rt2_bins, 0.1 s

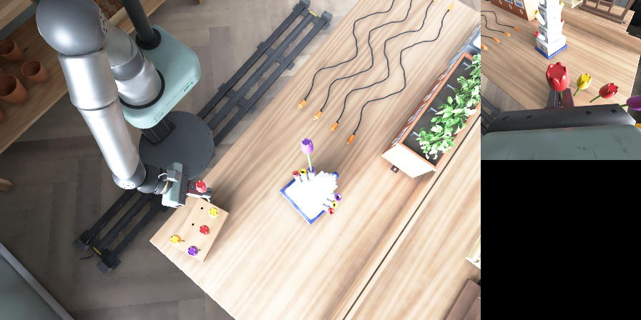R 456 -128 173, 67 42 -61, 60 -79 13, 5. Base. Camera 632 -172 1038, -18 20 -96, 77 64 -1

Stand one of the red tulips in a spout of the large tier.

0 135 141 131 122 119 138 255 128 128 128
